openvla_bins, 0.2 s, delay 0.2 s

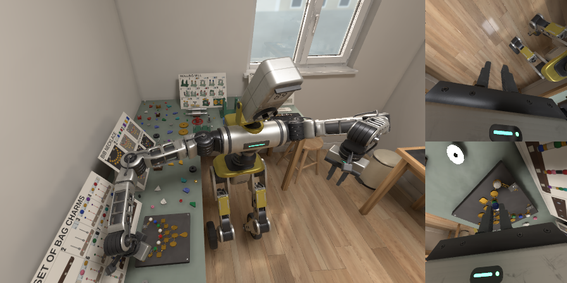R -255 419 761, 16 53 83, -90 -26 34, 14. L 447 139 713, 0 78 63, -66 -47 59, 24. Base. Camera 877, -1 -78 -63

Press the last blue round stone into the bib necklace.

128 130 130 128 128 128 1 128 128 128 128 128 128 56 128 128 128
